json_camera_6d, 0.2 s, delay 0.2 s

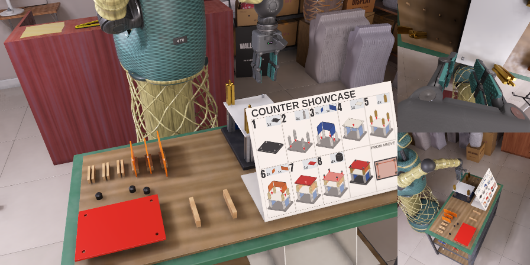R 221 -195 1123, 6 82 57, -97 18 -16, 40. Camera 1491, -8 -83 -56
{"arm": {"position": [0.221, -0.195, 1.123], "rotation": [0.233, 0.539, -0.809, -0.971, 0.182, -0.158], "gripper": 0.040}}

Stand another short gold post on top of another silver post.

{"arm": {"position": [0.309, -0.176, 1.155], "rotation": [0.233, 0.537, -0.811, -0.970, 0.186, -0.156], "gripper": 0.040}}
